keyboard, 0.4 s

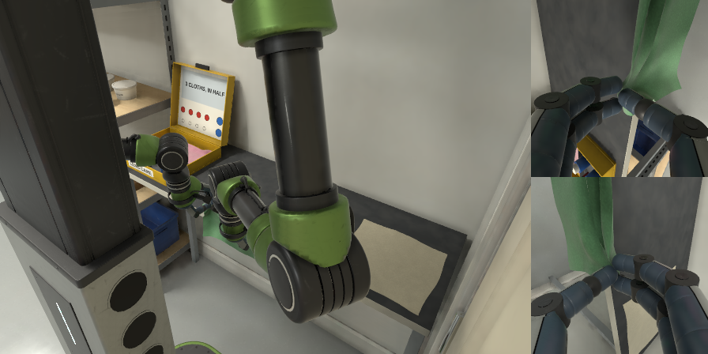R -6 623 700, 41 72 55, 43 -69 58, 0, tips 0 -10 143, 12 2 144, -12 0 145. L -152 627 825, 40 73 56, -43 69 -59, 0, tips 0 8 143, 12 -6 144, -12 -4 145. Base. Camera 718, 1 54 84, 100 -2 0

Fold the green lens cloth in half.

R> f16 s1 L> f15
